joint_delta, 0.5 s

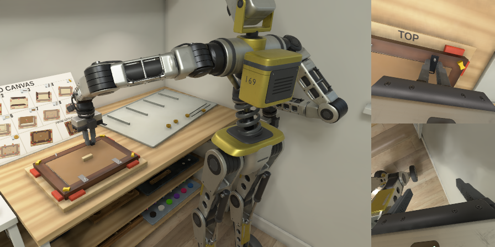R joints -52 12 5 135 0 -85 0, 113 -308 -16, -1 -20 -98, 11 -97 20, 110. L joints 54 80 -81 82 87 -62 -161, 364 526 57, 0 0 -100, 29 -96 0, 17. Torso joints 485. Base. Camera -622 699 637, 74 -49 -46, -54 -84 4

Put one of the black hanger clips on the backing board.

L500500500500500501500512 B500500500
